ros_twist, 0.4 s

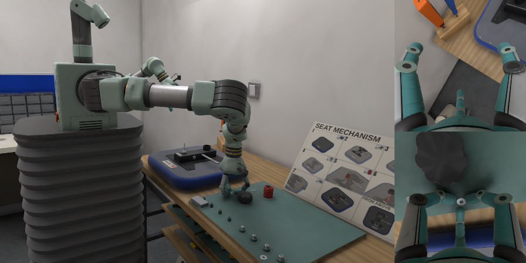R 476 -282 11, 0 0 -100, -78 63 0, 21, tips 0 -18 132, 16 10 132, -16 9 132. L 536 305 266, 50 -31 -81, -50 -86 1, 142, tips 0 82 147, 71 -41 147, -71 -41 147. Base. Camera -96 -1061 479, 46 85 -24, 88 -47 3

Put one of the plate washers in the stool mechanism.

right_twist: {linear: {x: 0.000, y: -0.002, z: 0.002}, angular: {x: 0.00, y: 0.00, z: 0.00}}
right_gripper: {position: 0.010}
right_thumb: {thumb_x: 0.000, thumb_y: 0.010, thumb_z: 0.000}
right_index: {index_x: -0.010, index_y: -0.005, index_z: 0.000}
right_middle: {middle_x: 0.010, middle_y: -0.005, middle_z: 0.000}
left_twist: {linear: {x: 0.000, y: 0.000, z: 0.000}, angular: {x: 0.00, y: 0.00, z: 0.00}}
left_gripper: {position: 0.142}
left_thumb: {thumb_x: 0.000, thumb_y: 0.000, thumb_z: 0.000}
left_index: {index_x: 0.000, index_y: 0.000, index_z: 0.000}
left_middle: {middle_x: 0.000, middle_y: 0.000, middle_z: 0.000}
cmd_vel: {linear: {x: 0.000, y: 0.000}, angular: {z: 0.000}}
